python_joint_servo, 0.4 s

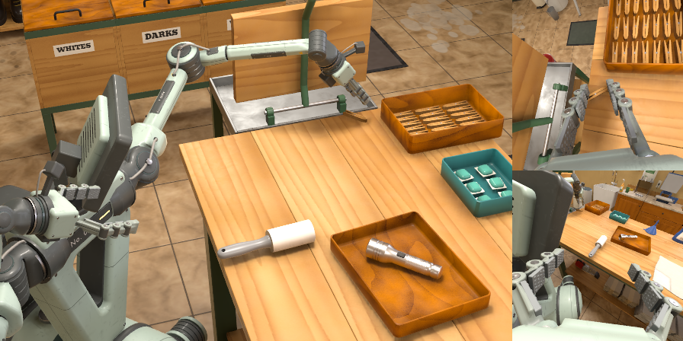R joints 86 54 -9 130 -55 83 26, 296 -97 298, 29 86 -42, 94 -34 -5, 116. L joints 37 112 -33 82 -101 73 42, 384 810 88, 24 56 -80, 88 -48 -7, 36. Torso joints 221. Camera 1123 -978 1205, -42 70 -58, 87 49 -4
right.servo_j([1.494, 0.949, -0.163, 2.262, -0.965, 1.446, 0.455])
right.gripper.move(0.116)
left.servo_j([0.652, 1.963, -0.580, 1.432, -1.758, 1.275, 0.741])
left.gripper.move(0.036)
torso.move(0.221)

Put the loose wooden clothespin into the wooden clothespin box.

left.servo_j([0.642, 1.906, -0.508, 1.280, -1.610, 1.349, 0.325])
